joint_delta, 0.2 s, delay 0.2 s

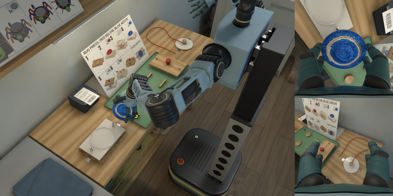R joints -16 31 45 131 81 -84 63, 417 -350 299, 69 46 -56, 52 -85 -5, 112, tips 19 -66 131, 19 66 131, -19 66 131, -19 -66 131. L joints -18 96 -11 130 -127 58 30, 388 371 122, 31 13 -94, 87 -43 23, 101, tips 19 59 132, 19 -58 133, -19 -59 132, -19 58 132. Torso joints 769. Base. Camera -142 972 1141, 36 -54 -76, -83 -55 0

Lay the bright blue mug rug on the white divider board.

R500500500501500499501500i500500500m500500500r500500500 L513402578292675590348485t500491502i500515503m500516503r500484503 B500500500
